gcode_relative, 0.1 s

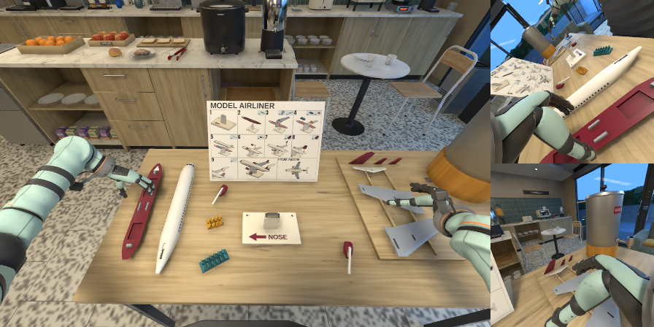R 418 -400 203, 66 38 -65, 50 -87 0, 81, tips 13 -10 103, 18 89 104, 3 90 105. L 510 349 83, -5 -1 -100, -16 99 0, 68, tips 13 1 105, 17 -80 106, 4 -79 105. Base. Head 0 42. Camera 104 0 631, 70 0 -71, 0 -100 0

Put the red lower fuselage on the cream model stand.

T2 G91 G1 X0.3 Y-0.4 Z-3.1 A0.0 B-0.5 C-1.7 S68.0
